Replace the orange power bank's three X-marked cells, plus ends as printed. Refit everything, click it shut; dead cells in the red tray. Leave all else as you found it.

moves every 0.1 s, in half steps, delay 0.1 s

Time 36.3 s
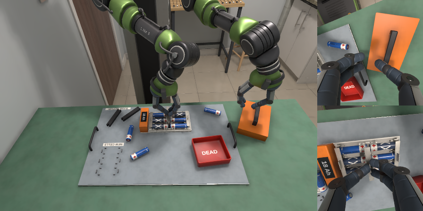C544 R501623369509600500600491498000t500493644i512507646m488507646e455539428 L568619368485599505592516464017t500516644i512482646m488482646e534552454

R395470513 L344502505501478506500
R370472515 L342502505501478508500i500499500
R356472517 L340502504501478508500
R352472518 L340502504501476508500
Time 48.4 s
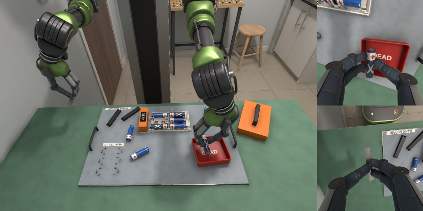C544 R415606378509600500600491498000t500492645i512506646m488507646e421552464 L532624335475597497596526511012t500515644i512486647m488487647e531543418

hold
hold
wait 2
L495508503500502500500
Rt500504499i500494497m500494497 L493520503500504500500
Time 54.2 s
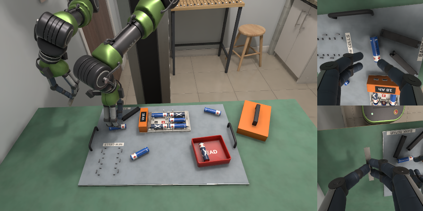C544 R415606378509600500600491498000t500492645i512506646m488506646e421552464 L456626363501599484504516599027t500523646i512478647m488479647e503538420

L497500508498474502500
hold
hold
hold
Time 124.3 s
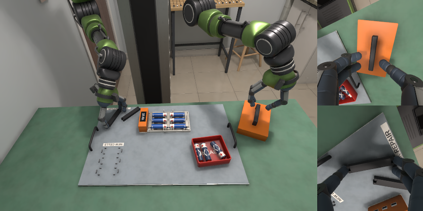C544 R448637377500600501546499589085t500449646i512552647m488550647e418565468 L585619368486599507589515457034t500526645i512475646m488475646e537565449

Rt500515500i500487500m500492500
Rt500516499i500485500m500490500
Rt500518499i500481500m500488500
Rt500518499i500477499
Rt500517499i500479500m500494500
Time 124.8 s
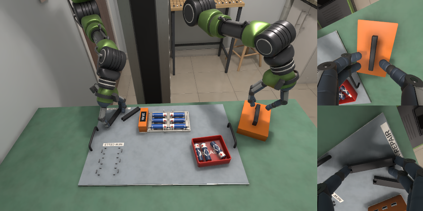C544 R448637377500600501546499589077t500453645i512554646m488541647e418565468 L585619368486599507589515457034t500526645i512475646m488475646e537565449

Rt500514499i500482500m500500499
Rt500510500i500484500m500504500
R498490502t500506500i500487500m500507500
R500474502t500501500i500489500m500509500
R510452500500498500500t500501500i500490500m500503500
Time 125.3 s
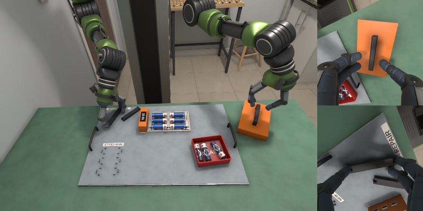C544 R448635377500600501546500589081t500452645i512554646m488546647e418565468 L585619368486599507589515457034t500526645i512475646m488475646e537565449

R531436497500496500500t500505500i500485500m500497500
R566434492500490500500t500513500i500482500m500491500
R605448485500484498500t500519499i500479500m500488500
R636468482500478498500
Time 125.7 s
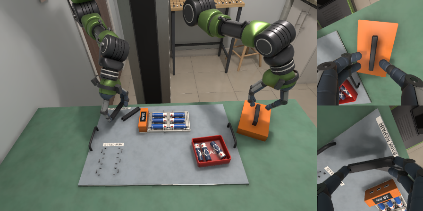C544 R455626376500600500543500590079t500451645i512553646m488542647e419565467 L585619368486599507589515457034t500526645i512475646m488475646e537565449

R653486478500476498500t500515499i500481500m500495500
R659494477498474500500t500509500i500484500m500502500
R661498478498474500500t500506500i500486500m500505500
R653502480500474498500t500504500i500487500m500507500
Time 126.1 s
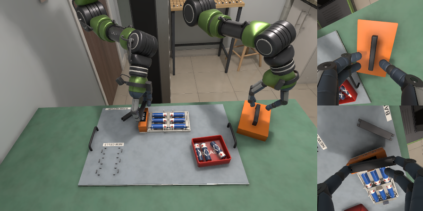C544 R486623371499600500527500596076t500453645i512554646m488537647e432564451 L585619368486599507589515457034t500526645i512475646m488475646e537565449

R638506482500478498500t500504500i500489500m500506500
R605516487500482498500t500503500m500505500
R568526492t500506500i500489501m500502500
R533526497500494498500t500509500i500485500m500498500
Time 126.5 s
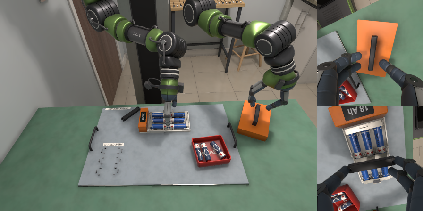C544 R507626368499600500516500599080t500451645i512553646m488543647e445560442 L585619368486599507589515457034t500526645i512475646m488475646e537565449

R510516500t500514499i500482500m500494500
Rt500516499i500481500m500493500
R498500502t500514499i500483500
Rt500510500i500485500m500501500
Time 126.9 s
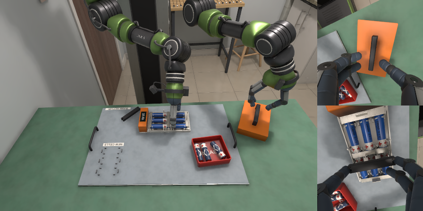C544 R508628368500600500515500599076t500452645i512553646m488537647e446560441 L585619368486599507589515457034t500526645i512475646m488475646e537565449

Rt500506500i500487500m500504500
R498500502t500504501i500489501m500506500
R497502504498502500500t500503501i500490501m500506500
R497504506498504500500
R497504506t500507500i500487500m500501500
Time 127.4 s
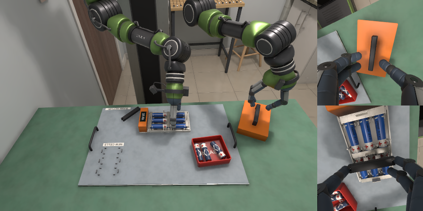C544 R509629368500600500515500599080t500450646i512553646m488543647e446560441 L585619368486599507589515457034t500526645i512475646m488475646e537565449

R497506504t500513499i500484500m500495500
R498506502t500519498i500480499m500490499
R500506502t500519498i500479499m500490499
R500506502t500515499i500481500m500496500
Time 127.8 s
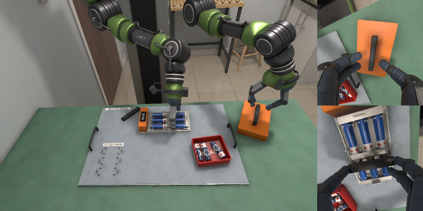C544 R508630368500600500516500599077t500452645i512553646m488539646e446560441 L585619368486599507589515457034t500526645i512475646m488475646e537565449

R498506502t500509500i500484500m500503500
R498508502t500506501i500486501m500506501
R498508502t500504501i500487501m500507501
Rt500504500i500489500m500506500
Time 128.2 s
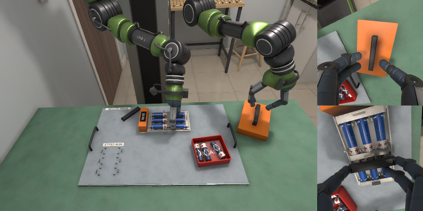C544 R508631368500600500516500599076t500452645i512554646m488538646e446560441 L585619368486599507589515457034t500526645i512475646m488475646e537565449

Rt500502500i500492501m500506500
Rt500505500i500488501m500502500
Rt500509500i500485500m500498500
Rt500515500i500481500m500492500
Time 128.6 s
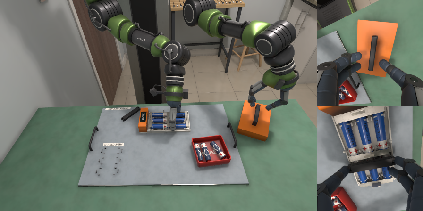C544 R508632368500600500516500599081t500451645i512553646m488544647e446560441 L585619368486599507589515457034t500526645i512475646m488475646e537565449

Rt500507500i500491500m500497500
Rt500499500i500501500m500503500
Rt500497500i500502500m500506500
Rt500496500i500502500m500507500
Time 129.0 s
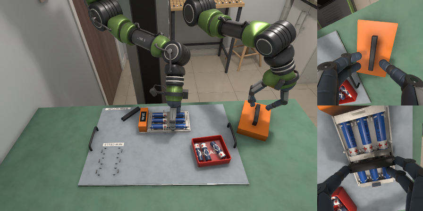C544 R508632368500600500516500599080t500451645i512554646m488542647e446560441 L585619368486599507589515457034t500526645i512475646m488475646e537565449

Rt500496500i500503500m500506500
Rt500492500i500507500m500513500
Rt500492500i500506500m500512500
Ri500501500
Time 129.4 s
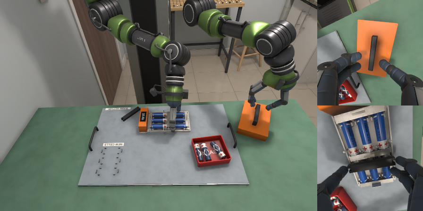C544 R508632368500600500516500599095t500444645i512559646m488552647e446560441 L585619368486599507589515457034t500526645i512475646m488475646e537565449

Rt500498500
hold
R498490502
R498476502
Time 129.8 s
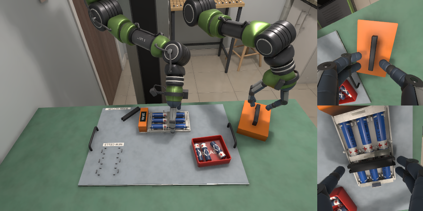C544 R508632368500600500516500599101t500441645i512559646m488558647e446560441 L585619368486599507589515457034t500526645i512475646m488475646e537565449

R493464503500502500500
R483456508500506500500
R459460514500512500500
R428470524500522500500
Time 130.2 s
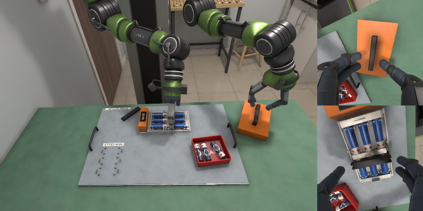C544 R506625369500600499519501598101t500441645i512559646m488558647e444561443 L585619368486599507589515457034t500526645i512475646m488475646e537565449

R398484533500532500500
R376492542500540500500
R366498545500544500500
R362500546500546500500
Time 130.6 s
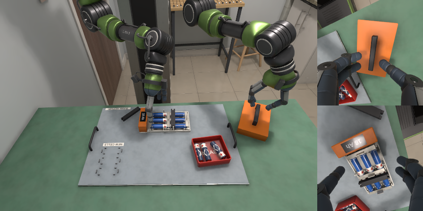C544 R489623374501600499538500593101t500441645i512559646m488558647e434564450 L585619368486599507589515457034t500526645i512475646m488475646e537565449

R372506544500542500500
R389514538500536502500
R419524528500528502500
R449530517
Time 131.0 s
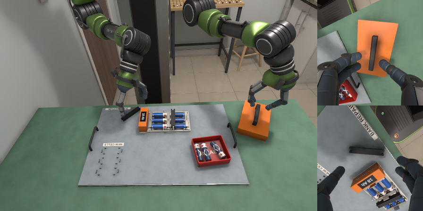C544 R466625382501600499561500579101t500441645i512559646m488558647e421566463 L585619368486599507589515457034t500526645i512475646m488475646e537565449

R476528509500508502500
hold
R498506502
R500500502500500500500
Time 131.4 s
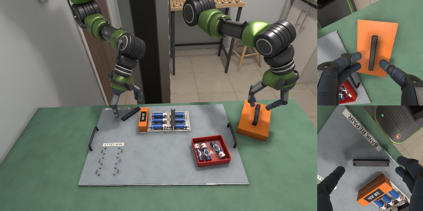C544 R463629383500600499564501577101t500441645i512559646m488558647e420566464 L585619368486599507589515457034t500526645i512475646m488475646e537565449

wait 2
R498516502
R498532500502498498500
R498542500
R500540502
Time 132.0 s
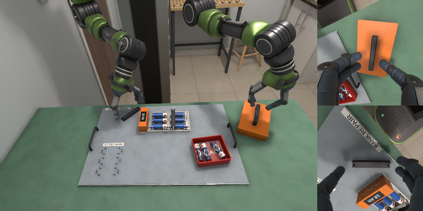C544 R463633383500600500563500578101t500441645i512559646m488558647e420566463 L585619368486599507589515457034t500526645i512475646m488475646e537565449

R500528502
hold
hold
hold
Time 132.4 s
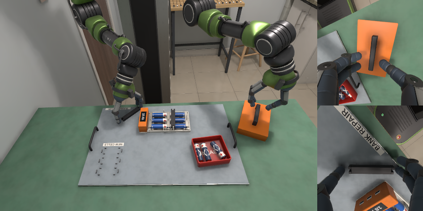C544 R463637383500600500563500578101t500441645i512559646m488558647e421566463 L585619368486599507589515457034t500526645i512475646m488475646e537565449

Rt500504500i500494501m500497500
Rt500512500i500487501m500489500
Ri500488500m500489500
Rt500502500i500499500m500499500
Rt500506500i500497500m500495500
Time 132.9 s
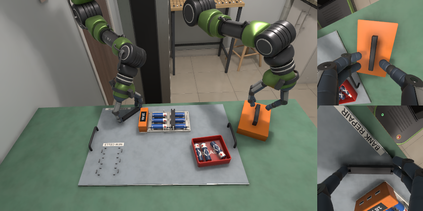C544 R463637383500600500563499578086t500448645i512550647m488553647e421566463 L585619368486599507589515457034t500526645i512475646m488475646e537565449

Rt500513500i500492500m500489500
Rt500517499i500488500m500486500
Rm500485500
Rt500517499i500486500m500479500
Rt500517499i500490499m500475499
